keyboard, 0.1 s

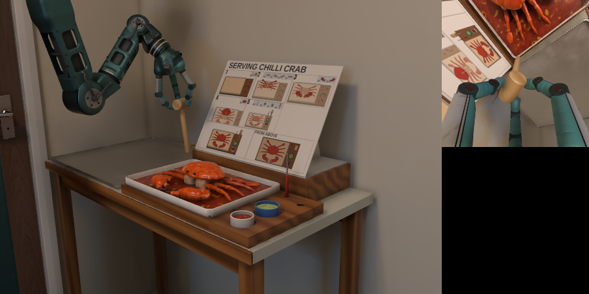R -131 212 1383, 20 98 10, -89 14 43, 38, tips 0 -30 152, 21 12 151, -24 14 152. Base. Camera 434, 0 25 97, 100 2 0

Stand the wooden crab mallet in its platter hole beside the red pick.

> d16 r4 s17 e2 x15
